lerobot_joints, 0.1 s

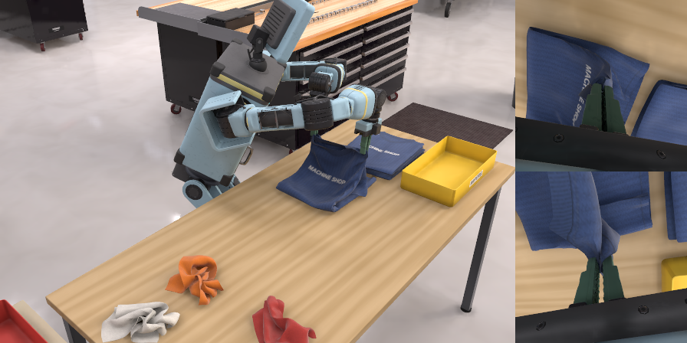R joints 133 21 -107 84 -72 90 -89, 532 -120 183, -7 -11 -99, 52 85 -13, 7. L joints 115 16 -79 119 97 -94 73, 332 -5 186, -6 -9 -99, 51 85 -11, 2. Torso joints 420. Base. Camera 491 -1920 1138, -17 84 -51, 98 19 -2
{"right_j1.pos": 133.1, "right_j2.pos": 21.4, "right_j3.pos": -106.5, "right_j4.pos": 84.5, "right_j5.pos": -71.8, "right_j6.pos": 89.6, "right_j7.pos": -89.1, "right_grip.pos": 6, "left_j1.pos": 115.0, "left_j2.pos": 15.8, "left_j3.pos": -78.6, "left_j4.pos": 119.4, "left_j5.pos": 97.3, "left_j6.pos": -93.9, "left_j7.pos": 73.1, "left_grip.pos": 2, "t1.pos": 419.7, "forward.pos": 0.0, "left.pos": 0.0, "turn_left.pos": 0.0}

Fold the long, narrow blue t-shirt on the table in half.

{"right_j1.pos": 130.4, "right_j2.pos": 17.7, "right_j3.pos": -107.5, "right_j4.pos": 80.7, "right_j5.pos": -73.1, "right_j6.pos": 89.1, "right_j7.pos": -89.3, "right_grip.pos": 6, "left_j1.pos": 111.6, "left_j2.pos": 19.7, "left_j3.pos": -79.7, "left_j4.pos": 121.0, "left_j5.pos": 94.3, "left_j6.pos": -91.8, "left_j7.pos": 69.7, "left_grip.pos": 0, "t1.pos": 419.8, "forward.pos": -0.1, "left.pos": -0.2, "turn_left.pos": 0.0}
